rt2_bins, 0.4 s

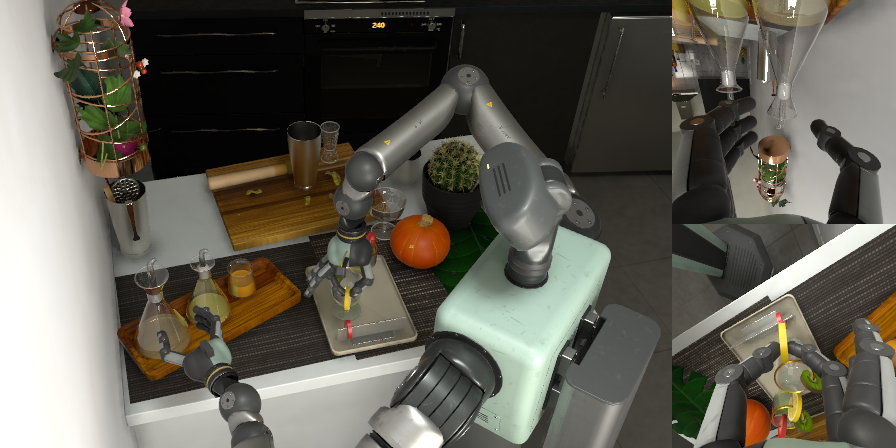R 444 -88 158, -4 8 -100, 90 43 0, 3, tips 0 -11 145, 23 82 144, 0 10 147, -23 86 142. L 648 203 171, 94 -35 -5, 35 94 0, 63, tips 0 41 145, 23 -40 146, 0 -39 146, -23 -39 146. Base. Camera -203 922 1403, 42 -62 -66, -82 -57 2

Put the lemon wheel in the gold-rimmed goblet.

0 154 109 148 128 129 74 255 128 128 128 128 125 129 128 128 128 128 127 128 128 128 128 128 128 128 128 128 128 128 128 128 128 128 128 128 128 128 128 128 128 128
